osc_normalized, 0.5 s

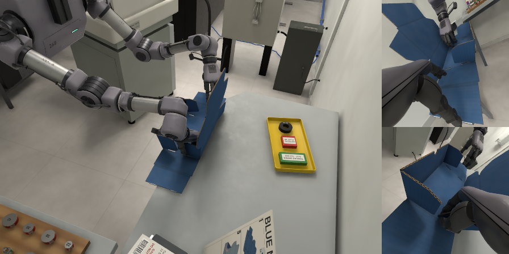R 663 -101 822, 11 -13 -99, -1 99 -13, 13, tips 16 41 123, 21 53 125, 5 84 126, -14 81 122, -32 66 111. L 611 244 841, 8 -14 -99, -53 83 -16, 96, tips 15 12 123, 26 -103 125, 5 -106 125, -11 -40 66, -27 -38 60. Base. Camera 982 -754 1695, -29 64 -71, 91 42 1

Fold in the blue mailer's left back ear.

[0.000, 0.000, 0.000, 0.000, 0.000, 0.000, 0.99, 0.000, 0.000, 0.000, 0.000, 0.000, 0.000, 0.000, 0.000, 0.000, 0.000, 0.000, 0.000, 0.000, 0.000, 0.000, 0.228, 0.129, 0.003, 0.020, 0.022, 0.578, -0.99, 0.000, 0.000, 0.000, 0.000, 0.000, 0.000, 0.000, 0.000, 0.000, 0.000, 0.000, 0.000, 0.000, 0.000, 0.000, 0.000, 0.000, 0.000]
